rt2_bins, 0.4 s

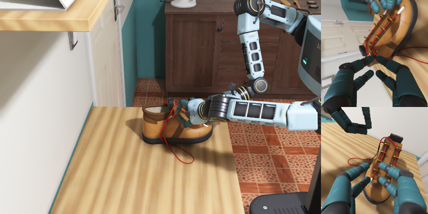R 498 7 114, 90 22 -38, 33 -91 24, 19, tips 18 -17 131, 19 17 131, -19 17 131, -19 -17 131. L 608 90 175, 38 -77 -51, -14 50 -86, 4, tips 19 11 130, 19 -9 129, -19 -9 129, -19 11 129. Base. Camera 798 1208 875, -8 -85 -51, -100 10 0

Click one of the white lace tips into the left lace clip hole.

0 128 128 128 128 128 128 218 128 129 128 128 127 128 128 127 128 128 129 128 140 116 110 89 144 151 228 128 130 129 128 125 129 128 125 129 128 131 129 128 128 128
